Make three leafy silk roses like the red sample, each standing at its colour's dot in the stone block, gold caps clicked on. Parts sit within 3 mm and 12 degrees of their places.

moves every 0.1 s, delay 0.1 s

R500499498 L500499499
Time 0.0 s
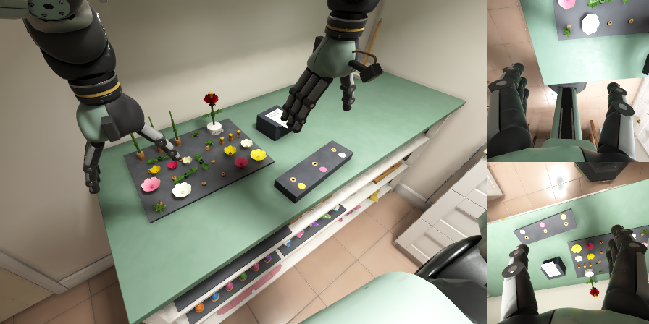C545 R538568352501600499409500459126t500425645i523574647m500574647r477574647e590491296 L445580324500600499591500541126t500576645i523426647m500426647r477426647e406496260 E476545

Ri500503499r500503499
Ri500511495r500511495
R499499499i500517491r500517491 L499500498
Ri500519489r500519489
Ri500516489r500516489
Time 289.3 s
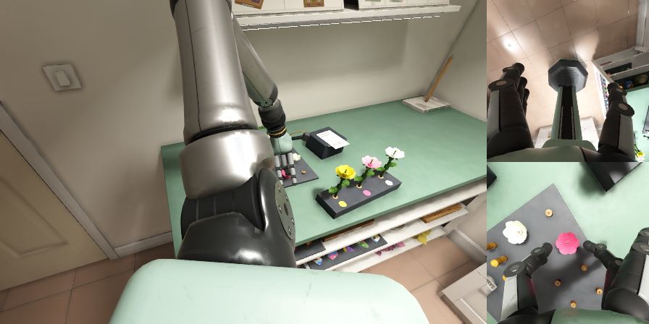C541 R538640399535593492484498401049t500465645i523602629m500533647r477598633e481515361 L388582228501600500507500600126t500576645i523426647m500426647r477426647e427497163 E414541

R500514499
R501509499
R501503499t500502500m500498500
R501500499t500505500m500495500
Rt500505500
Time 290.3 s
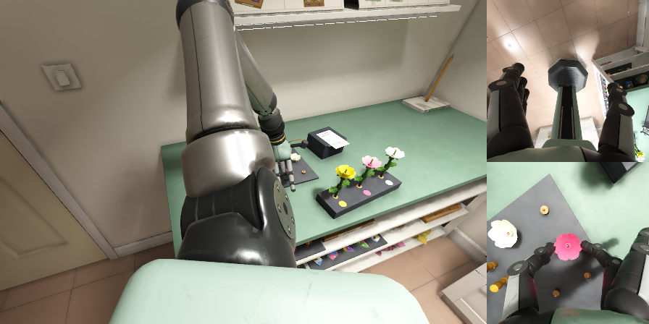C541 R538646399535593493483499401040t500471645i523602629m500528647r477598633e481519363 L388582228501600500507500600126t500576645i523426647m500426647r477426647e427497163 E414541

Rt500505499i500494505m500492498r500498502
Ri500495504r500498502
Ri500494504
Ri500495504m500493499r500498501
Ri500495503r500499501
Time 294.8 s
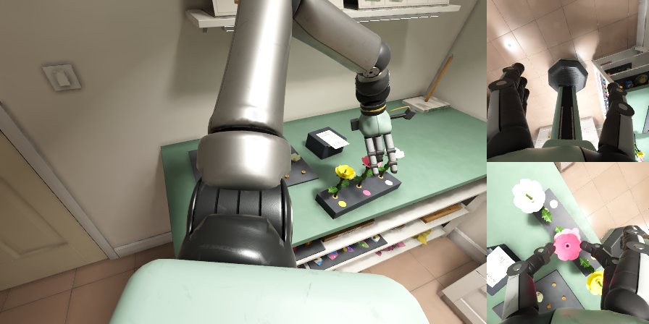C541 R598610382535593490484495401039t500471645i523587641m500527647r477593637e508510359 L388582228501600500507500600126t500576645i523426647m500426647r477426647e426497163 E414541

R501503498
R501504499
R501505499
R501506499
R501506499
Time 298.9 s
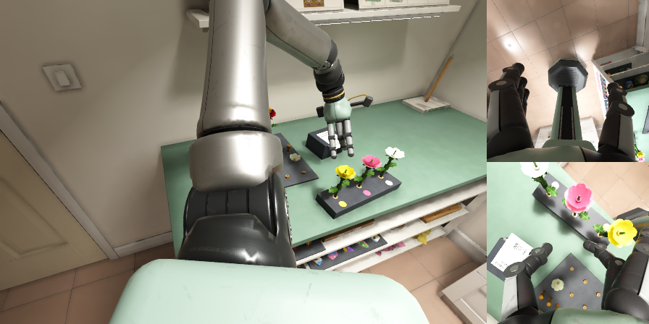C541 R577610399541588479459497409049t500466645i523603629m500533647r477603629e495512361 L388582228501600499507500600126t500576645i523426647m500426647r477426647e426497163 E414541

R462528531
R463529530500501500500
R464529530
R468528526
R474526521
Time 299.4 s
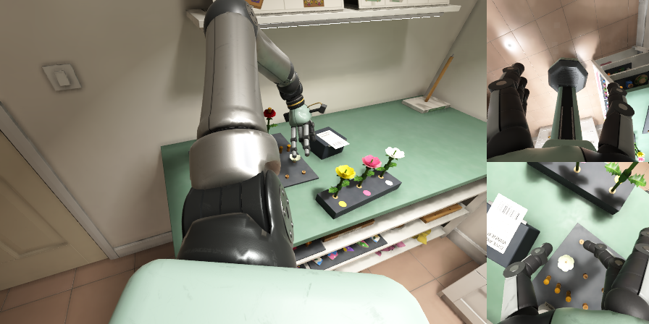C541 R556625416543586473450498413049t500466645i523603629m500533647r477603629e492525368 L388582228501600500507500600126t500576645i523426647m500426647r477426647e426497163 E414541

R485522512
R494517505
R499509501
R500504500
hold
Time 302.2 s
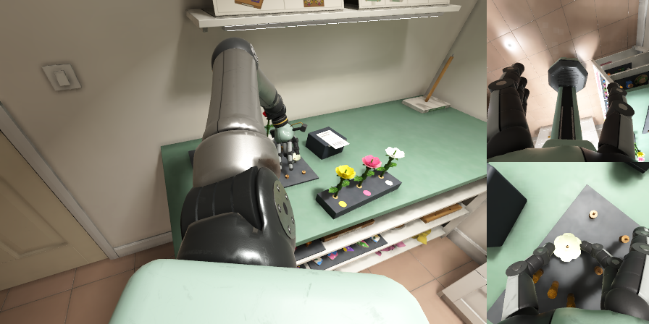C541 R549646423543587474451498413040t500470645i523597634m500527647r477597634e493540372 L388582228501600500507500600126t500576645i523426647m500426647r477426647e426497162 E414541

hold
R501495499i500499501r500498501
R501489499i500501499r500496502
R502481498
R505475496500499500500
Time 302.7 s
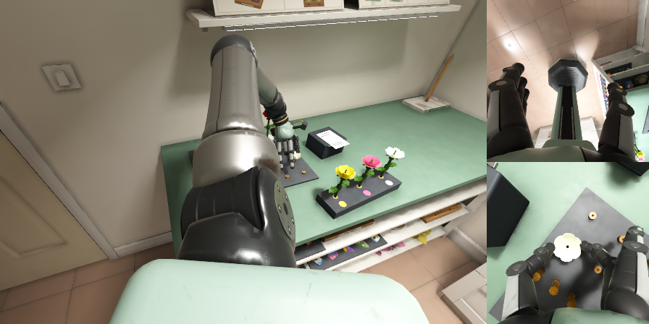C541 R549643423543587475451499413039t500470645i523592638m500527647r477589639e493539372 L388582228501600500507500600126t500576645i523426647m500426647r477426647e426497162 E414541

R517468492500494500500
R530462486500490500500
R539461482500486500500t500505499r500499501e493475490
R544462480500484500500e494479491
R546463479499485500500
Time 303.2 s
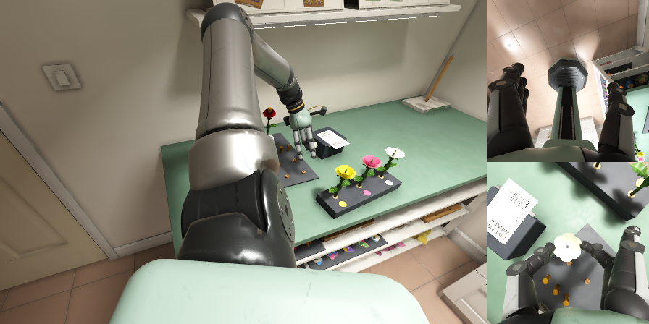C541 R563625417547587483467499406039t500470645i523590639m500527647r477588640e490526368 L388582228501600500507500600126t500576645i523426647m500426647r477426647e426497163 E414541

R547463479499487500500
R548467479500492500500
R551471478
R554481477500499500500
R554489477
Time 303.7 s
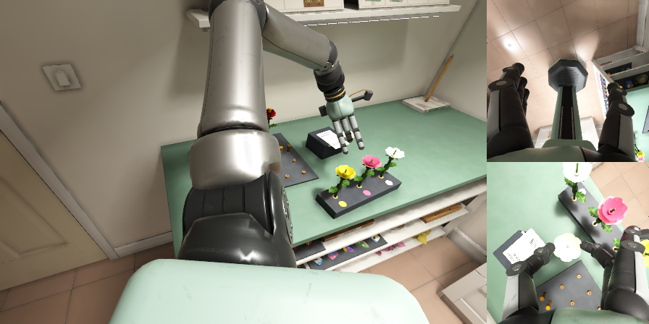C541 R586609407549587490482498402039t500470645i523590639m500527647r477587641e495518365 L388582228501600500507500600126t500576645i523426647m500426647r477426647e426497163 E414541

R545496480
R534500485
R528501488e524497495
R525502490e529488488
R521503490e528486486
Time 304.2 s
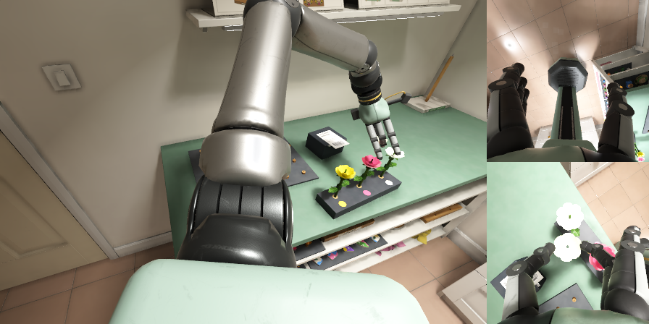C541 R609607398549587490483498401039t500470645i523590639m500527647r477587641e510519364 L388582228501600500507500600126t500576645i523426647m500426647r477426647e426497163 E414541

R513503492e518492491
R506501497
hold
hold
hold
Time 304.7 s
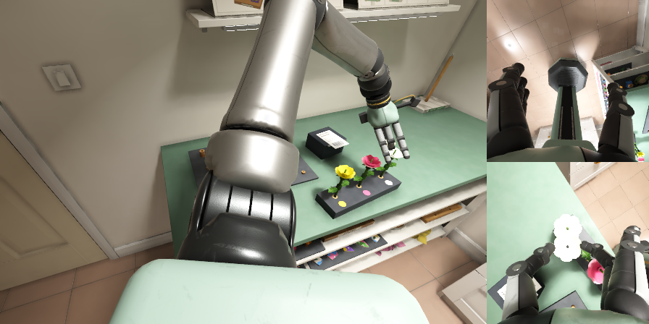C541 R613609396549587490483498401039t500470645i523590639m500527647r477587641e518515360 L388582228501600500507500600126t500576645i523426647m500426647r477426647e426497163 E414541

R501499498
hold
hold
hold
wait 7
R509501498
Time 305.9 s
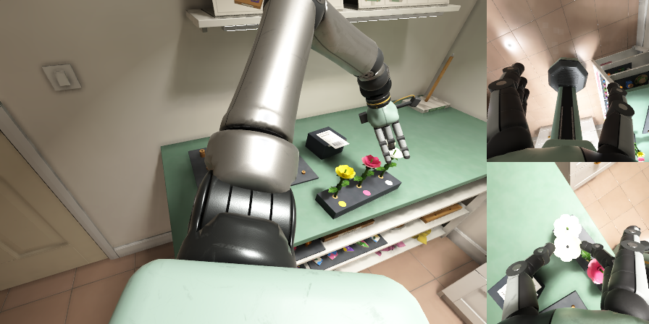C541 R613608396549587490483498401039t500470645i523590639m500527647r477587641e518515360 L388582228501600500507500600126t500576645i523426647m500426647r477426647e426497163 E414541

R518502496
R521503494500500500500
R519502494500500499500
R512501496
R505500498
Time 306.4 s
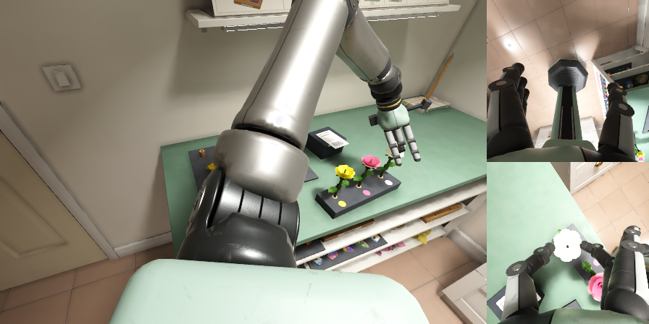C541 R621610394549587490483498401039t500470645i523590639m500527647r477587641e528514355 L388582228501600500507500600126t500576645i523426647m500426647r477426647e426497163 E414541

R502500499
hold
hold
hold
R500500499
R500502499
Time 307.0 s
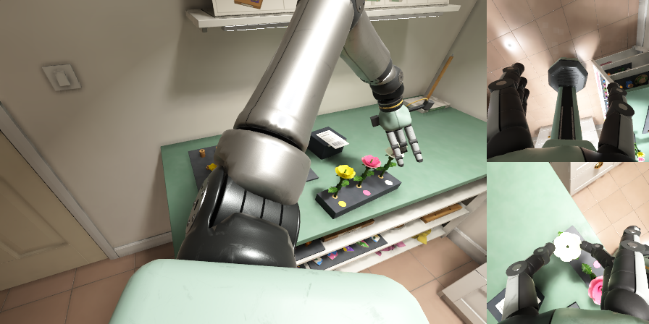C541 R622610394550586490483498401039t500470645i523590639m500527647r477587641e531514354 L388582228501600500507500600126t500576645i523426647m500426647r477426647e426497163 E414541

R501504499
R501505499
R501505499
R501505499
R501505499
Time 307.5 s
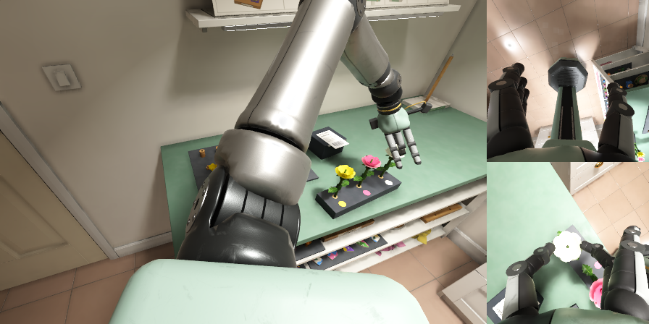C541 R622612394550586490483498401039t500470645i523590639m500527647r477587641e531515354 L388582228501600500507500600126t500576645i523426647m500426647r477426647e426497163 E414541

R500505499
R500503499
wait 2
Rt500504499i500503498m500495499
Rt500501500i500501499m500498500
Rt500499500i500499500m500501500
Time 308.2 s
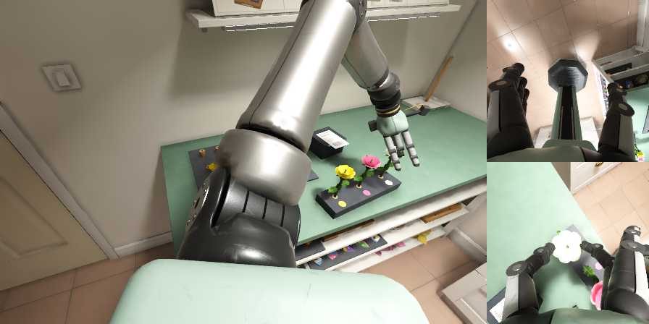C541 R622614394550586490483498401039t500470645i523590639m500527647r477587641e532516354 L388582228501600500507500600126t500576645i523426647m500426647r477426647e426497163 E414541

Ri500499501
Rt500499500m500501500
Rt500499500
Rt500496500m500503500
Rm500503500
Ri500503498m500503500r500504498
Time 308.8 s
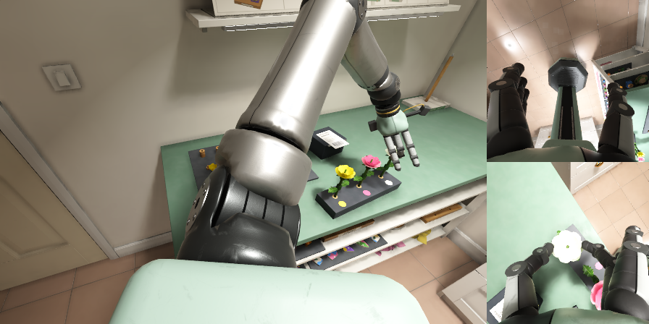C541 R622614394550586490483498401044t500468645i523590639m500530647r477587641e532516354 L388582228501600500507500600126t500576645i523426647m500426647r477426647e426497163 E414541

Ri500508494r500509494
Rr500511492
Rr500510492
Ri500505496r500507494
Ri500504496
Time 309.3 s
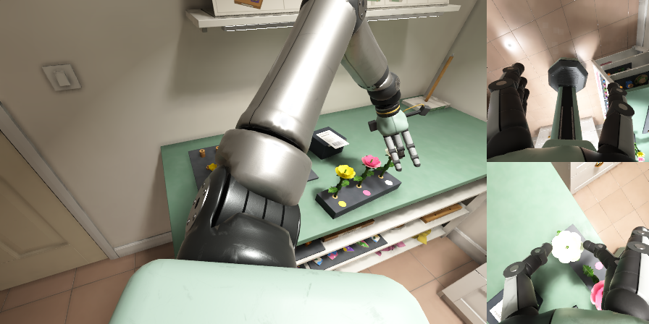C541 R622614394550586490483498401049t500465645i523597634m500532647r477598633e532516354 L388582228501600500507500600126t500576645i523426647m500426647r477426647e426497163 E414541

Ri500504496r500503498
R501498499i500504497
R500488499i500502498
R496478499t500502500i500504497m500498500
R478478501t500505500m500496500
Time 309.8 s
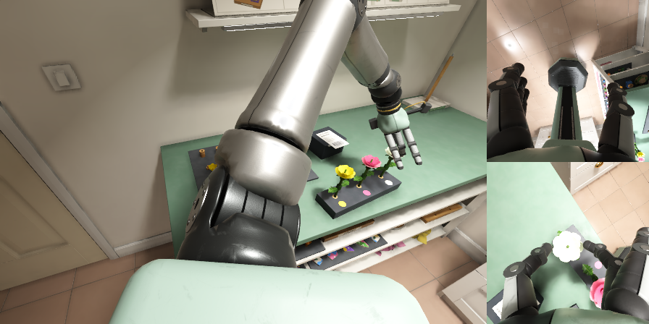C541 R621611394550586490483498401049t500465645i523600631m500532647r477603629e532515354 L388582228501600499507500600126t500576645i523426647m500426647r477426647e426497163 E414541

R458484504t500504500i500499500m500494499r500499501e473478496
R444492505t500501500i500500499m500499500r500500499
R440497506t500501500m500499500
R438500506500501501500t500504499i500503497m500495499r500499501
R438500506t500502500i500504496m500499500r500502498
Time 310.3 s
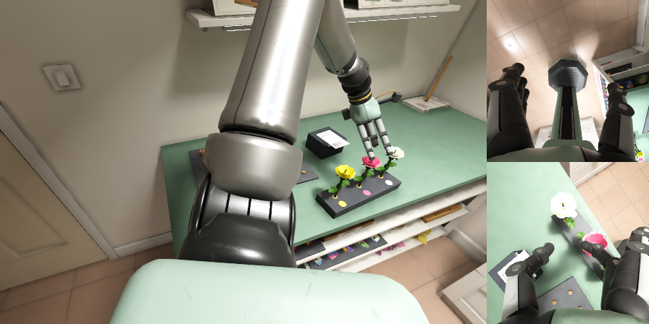C541 R596605397550586490484499401042t500469645i523598633m500528647r477600632e517503352 L388582228501600499507500600126t500576645i523426647m500426647r477426647e426497163 E414541

R439501506i500502498r500504496
R439504506i500505496r500503497
R438507506r500504496
R440510505m500501500
R440513506500499502500
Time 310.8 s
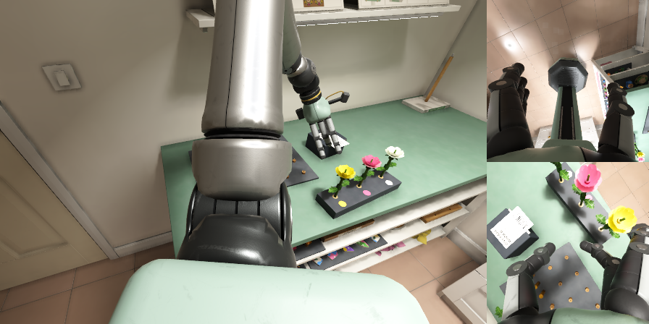C541 R562608400550586490483499401039t500470645i523600631m500527647r477600632e501498350 L388582228501600500507500600126t500576645i523426647m500426647r477426647e426497163 E414541

R442514506500498502500
R442515505500496503500
R440516505500494504500
R441515505500493504500
R441515505500492504500
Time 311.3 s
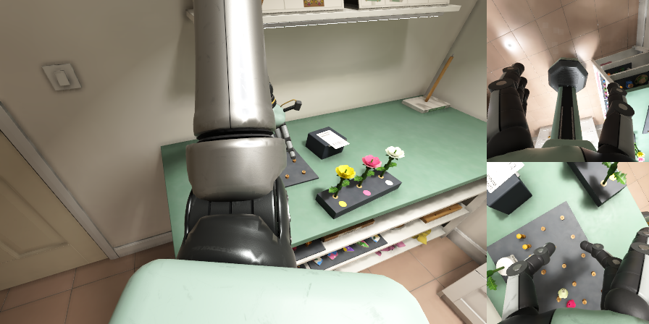C541 R530616404547588494491498400040t500470645i523602630m500528647r477600631e492498350 L388582228501600500507500600126t500576645i523426647m500426647r477426647e427497163 E414541

R441516505500491504500
R441516505500491505500
R442515506500491505500
R441515506500491505500
R441515505500492504500
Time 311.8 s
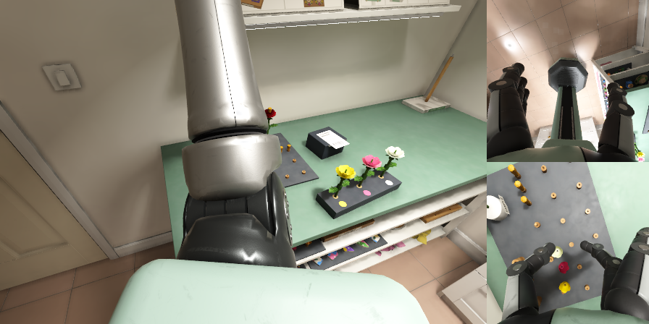C541 R497625407541591501507497400040t500470645i523602630m500528647r477600631e484502352 L389582228501600500507500600126t500576645i523426647m500426647r477426647e427497163 E414541

R443515505500493504500
R448515505500494503500e475518506
R456515504500496502500e475519506
R473516501e484518507
R488516500500499501500e492515507
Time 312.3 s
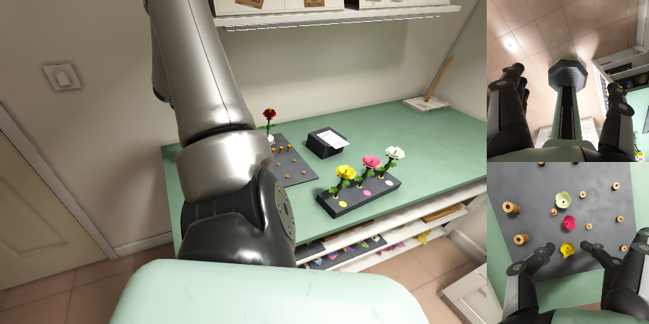C541 R470634410537593504518497402040t500470645i523602630m500528647r477600631e472511356 L389582228501600500507500600126t500576645i523426647m500426647r477426647e427497163 E414541

R498510500e497509504
Re499504502
R500499499500500501500
hold
hold
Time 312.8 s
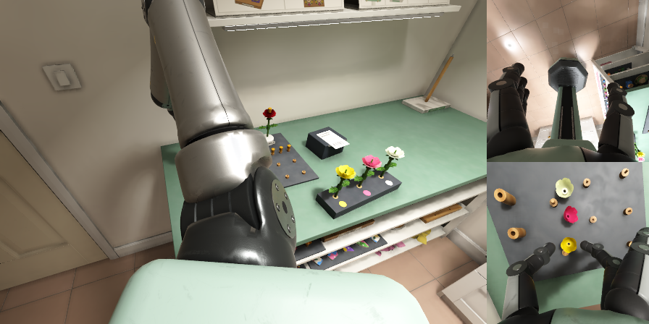C541 R468638410536593504518497402040t500470645i523602630m500528647r477600631e470514358 L389582228501600500507500600126t500576645i523426647m500426647r477426647e427497163 E414541

R501499499
hold
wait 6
R500503498
R498509497
R498514497
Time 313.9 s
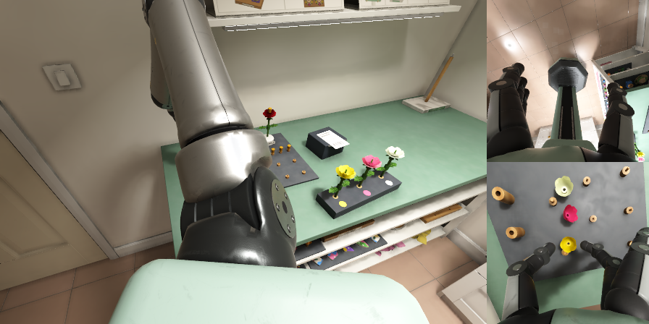C541 R468639410536593504518497402040t500470645i523602630m500528647r477600631e470515358 L389582228501600500507500600126t500576645i523426647m500426647r477426647e427497163 E414541

R500515498
R501514499
R501511499
R501507499
R500503499t500502500m500498500r500503498
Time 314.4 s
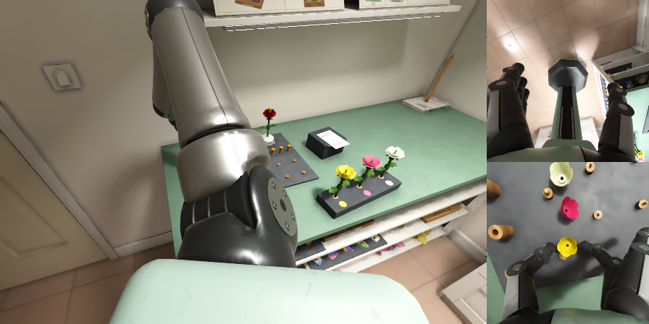C541 R467647409536593504518497402040t500470645i523602630m500528647r477600631e469520360 L389582228501600500507500600126t500576645i523426647m500426647r477426647e427497162 E414541

Rt500505500m500495500
hold
Rt500505500m500495500
Rt500505500m500495500
R501499499t500501500m500499500
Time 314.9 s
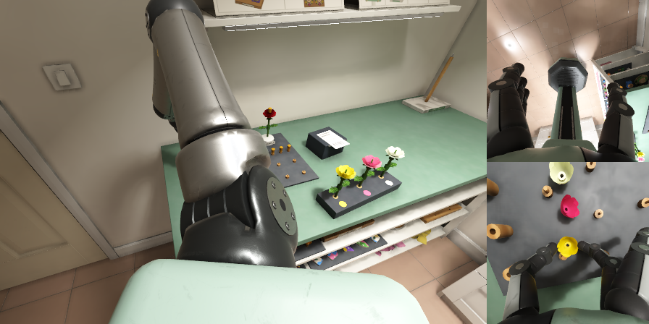C541 R467648409536593504518497402031t500475645i523602630m500523647r477602629e469521361 L389582228501600500507500600126t500576645i523426647m500426647r477426647e427497163 E414541

Rt500503499i500499500m500495498r500498502
Rt500504499i500497503m500493498r500494505
Rt500505499i500496504m500492498
Ri500496503r500494505
Rr500494505
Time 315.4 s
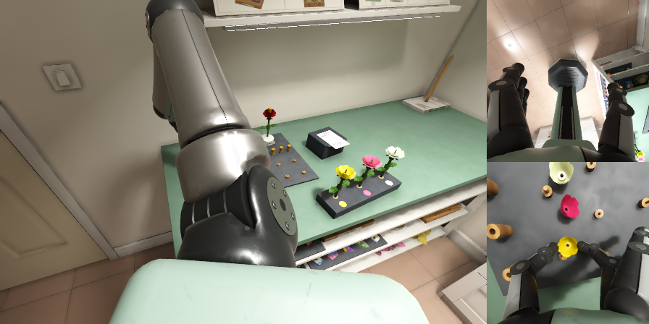C541 R467648409536593504518497402028t500476645i523597634m500522646r477597633e469521361 L389582228501600500507500600126t500576645i523426647m500426647r477426647e427497163 E414541

Ri500498501r500493505
Rr500497502
R501498499
R501494499r500498501
R501489499
